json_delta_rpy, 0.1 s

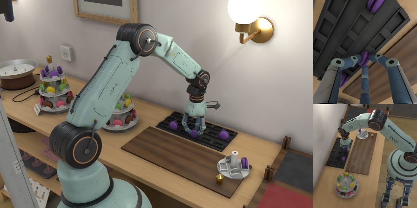R -122 -553 894, 0 -1 -100, -18 98 -1, 24, tips 0 -19 147, 18 11 147, -17 10 147. Base. Camera -681 469 1656, 53 -70 -48, -80 -59 -1

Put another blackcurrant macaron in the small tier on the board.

{"arm": {"position": {"x": 0.0, "y": 0.0, "z": 1.3}, "grip": 0.06, "thumb": {"thumb_x": 0.0, "thumb_y": 2.6, "thumb_z": -1.1}, "index": {"index_x": -2.4, "index_y": -1.9, "index_z": -1.5}, "middle": {"middle_x": 1.8, "middle_y": -1.4, "middle_z": -1.5}}}
